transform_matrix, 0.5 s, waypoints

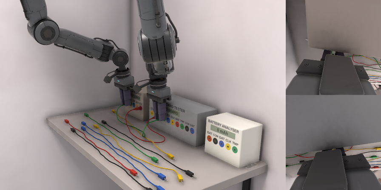R 435 -48 68, 10 -3 -99, -29 -96 0, 18. L 505 193 67, 13 -4 -99, -29 -96 0, 18. Base. Camera -576 -779 476, 75 61 -25, 63 -78 1
right matrix: 0.952 -0.291 0.096 0.435 -0.289 -0.957 -0.032 -0.048 0.101 0.003 -0.995 0.068; gripper: 0.018
left matrix: 0.948 -0.292 0.128 0.505 -0.290 -0.956 -0.038 0.193 0.133 -0.001 -0.991 0.067; gripper: 0.018
base: 0.000 0.000 0.000

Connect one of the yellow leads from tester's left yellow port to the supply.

right matrix: 0.869 -0.487 0.087 0.389 -0.485 -0.873 -0.051 -0.064 0.101 0.002 -0.995 0.100; gripper: 0.022
left matrix: 0.981 -0.150 0.126 0.475 -0.148 -0.989 -0.024 0.197 0.128 0.005 -0.992 0.092; gripper: 0.022
